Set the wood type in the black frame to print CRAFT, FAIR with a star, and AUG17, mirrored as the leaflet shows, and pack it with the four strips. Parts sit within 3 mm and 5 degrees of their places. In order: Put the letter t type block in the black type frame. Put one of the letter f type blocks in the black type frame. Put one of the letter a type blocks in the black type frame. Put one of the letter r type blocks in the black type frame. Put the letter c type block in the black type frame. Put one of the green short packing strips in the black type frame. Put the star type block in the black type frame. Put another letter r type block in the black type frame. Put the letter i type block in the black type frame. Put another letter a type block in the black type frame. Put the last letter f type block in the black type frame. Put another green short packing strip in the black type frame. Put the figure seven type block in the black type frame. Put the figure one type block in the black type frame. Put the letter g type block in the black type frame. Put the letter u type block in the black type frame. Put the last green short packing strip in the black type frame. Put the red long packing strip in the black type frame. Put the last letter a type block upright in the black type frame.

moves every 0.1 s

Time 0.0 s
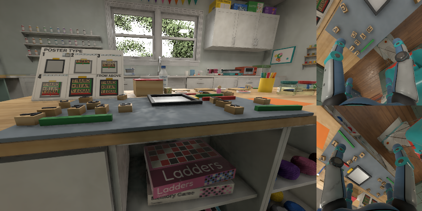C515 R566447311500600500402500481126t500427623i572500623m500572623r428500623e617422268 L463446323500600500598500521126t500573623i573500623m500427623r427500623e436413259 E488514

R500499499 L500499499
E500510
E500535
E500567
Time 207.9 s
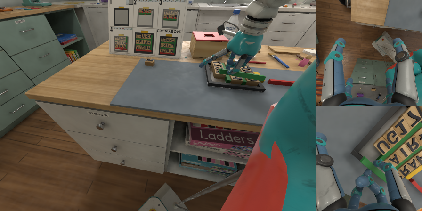C545 R563552343503599513598500480068t500402605i521500627m500483579r500500618e613450323 L419435294500600500573500568126t500573623i573500623m500427623r427500623e426414231 E458545

R500499498509500498500
R500499497508500498500
R500499497508500498500
R500499497509500498500
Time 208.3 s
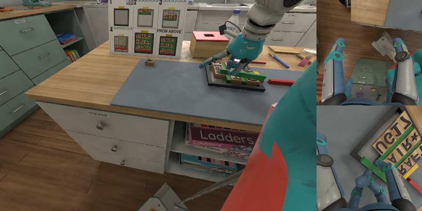C545 R562552342505596526598500480068t500402605i521500627m500483579r500500618e613452324 L419435294500600500573500568126t500573623i573500623m500427623r427500623e426414231 E458545

R500499497508500498500
R500500498507500498500
R500505499505500499500
R500509499503500500500
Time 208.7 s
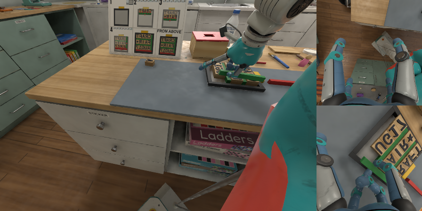C545 R562554342507593535598500480068t500402605i521500627m500483579r500500618e614456325 L419435294500600500573500568126t500573623i573500623m500427623r427500623e426414231 E458545

R500511499
R500510499
R501506501
R501502502
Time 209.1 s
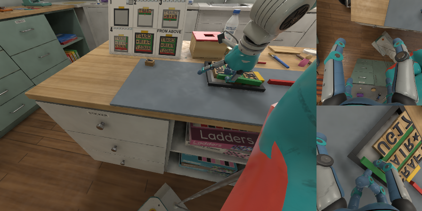C545 R562558342507593535598500480068t500402605i521500627m500483579r500500618e614462325 L419435294500600500573500568126t500573623i573500623m500427623r427500623e426414231 E458545

R501501501
R500502500
R500504500
R501505500
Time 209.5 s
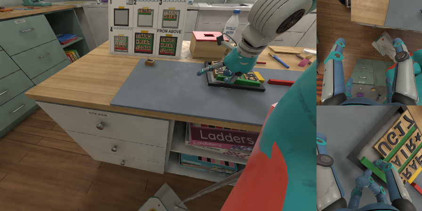C545 R562559343507593535598500480068t500402605i521500627m500483579r500500618e614463325 L419435294500600500573500568126t500573623i573500623m500427623r427500623e426414231 E458545

R502504499
R503501499
hold
hold
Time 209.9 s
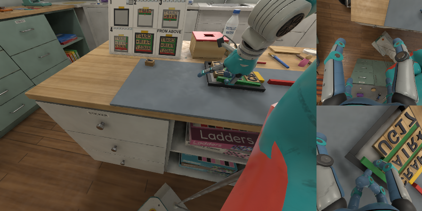C545 R563560343507593535598500480068t500402605i521500627m500483579r500500618e615464325 L419435294500600500573500568126t500573623i573500623m500427623r427500623e426414231 E458545

R501499499
hold
R501499498
hold
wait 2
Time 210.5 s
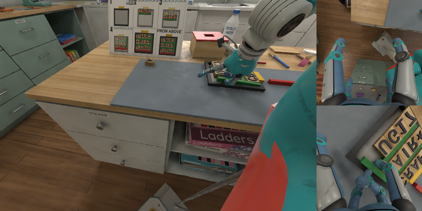C545 R563560342507593536598500481068t500402605i521500627m500483579r500500618e615464325 L419435294500600500573500568126t500573623i573500623m500427623r427500623e426414231 E458545

Ri506500500r488500503
R501498499i509500500r490500502
Ri511500500r490500501
Ri506500500r487500504
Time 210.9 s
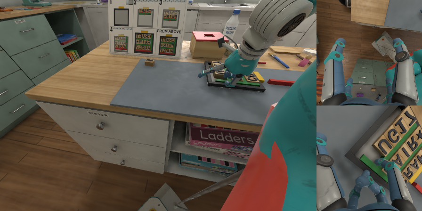C545 R563560342507593535598500480068t500402605i528500627m500483579r492500619e615464325 L419435294500600500573500568126t500573623i573500623m500427623r427500623e426414231 E458545

Ri501500498
Ri498500497r494500503
Ri498500498r491500505
Ri499500499r490500505
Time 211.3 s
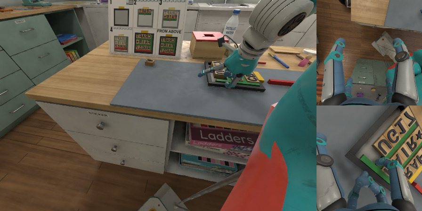C545 R563560342507593536598500480068t500402605i528500624m500483579r487500621e615464325 L419435294500600500573500568126t500573623i573500623m500427623r427500623e426414231 E458545

Rr488500505
Rr486500505
R500501499r484500506
Rr483500506
Rr482500506
R500498499r480500506
R500494499
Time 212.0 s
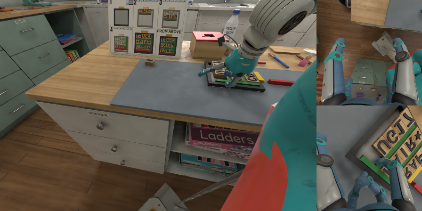C545 R563559342507593536598500480068t500402605i528500624m500483579r484500623e615463325 L419435294500600500573500568126t500573623i573500623m500427623r427500623e426414231 E458545

R500488499498500500500r480500505
R500484500497500501500r503500499
R500488501495500502500r512500497
R500494502492500502500i500500499r515500496
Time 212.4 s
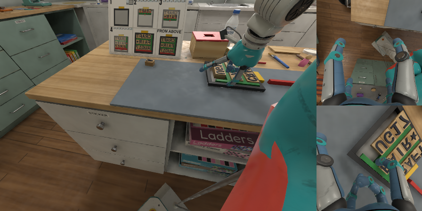C545 R563555342506595531598500480068t500402605i528500624m500483579r473500626e614456324 L419435294500600500573500568126t500573623i573500623m500427623r427500623e426414231 E458545

R500497503490500502500
R500498503488500502500
R499499503488499503500
R500499503488499503500
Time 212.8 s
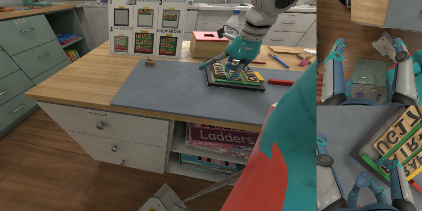C545 R563554343503599514598500481068t500402605i528500623m500483579r482500624e613452324 L419435294500600500573500568126t500573623i573500623m500427623r427500623e426414231 E458545

R501499503488500502500r501500500
R500499503488500502500
R499500502489500503500
R499501502491500503500
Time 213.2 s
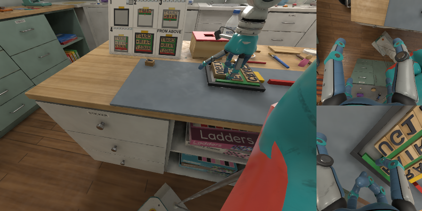C545 R563554344499600497598500481068t500402605i528500623m500483579r483500623e613453325 L419435294500600500573500568126t500573623i573500623m500427623r427500623e426414231 E458545

R500501501494500501500
R501500500497500500500
hold
hold
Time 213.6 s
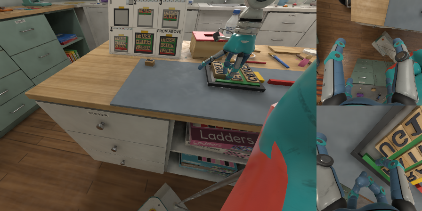C545 R563555345498600491598500481068t500402605i528500623m500483579r483500623e613455325 L419435294500600500573500568126t500573623i573500623m500427623r427500623e426414231 E458545

hold
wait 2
R500499498501500500500
R500499496503500500500
R500501495505500499500
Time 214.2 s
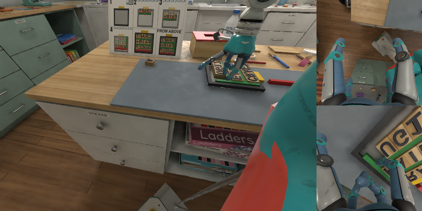C545 R562555344498600493598500481068t500402605i528500623m500483579r483500623e613454325 L419435294500600500573500568126t500573623i573500623m500427623r427500623e426414231 E458545

R500503495505500499500
R500507496
R500510498501500500500
R500511499
